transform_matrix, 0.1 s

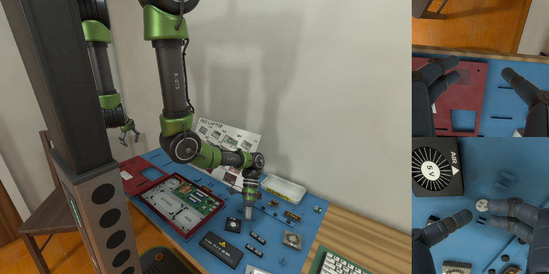R 315 -351 18, 0 0 -100, 86 50 0, 18, tips 0 -18 130, 12 16 130, -12 17 131. L 266 490 108, 0 0 -100, 100 0 0, 57, tips 0 38 146, 12 -37 147, -12 -36 147. Base. Camera -245 -623 652, 68 61 -41, 67 -74 0
right matrix: -0.503 0.864 0.000 0.315 0.864 0.503 0.002 -0.351 0.002 0.001 -1.000 0.018; gripper: 0.018; thumb: 0.000 -0.018 0.130; index: 0.012 0.016 0.130; middle: -0.012 0.017 0.131
left matrix: -0.001 1.000 0.003 0.266 1.000 0.001 0.002 0.490 0.002 0.003 -1.000 0.108; gripper: 0.057; thumb: 0.000 0.038 0.146; index: 0.012 -0.037 0.147; middle: -0.012 -0.036 0.147
base: 0.000 0.000 0.000

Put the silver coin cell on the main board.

right matrix: -0.503 0.864 0.000 0.317 0.864 0.503 0.002 -0.350 0.002 0.001 -1.000 0.006; index: 0.012 0.017 0.131
left index: 0.012 -0.037 0.146
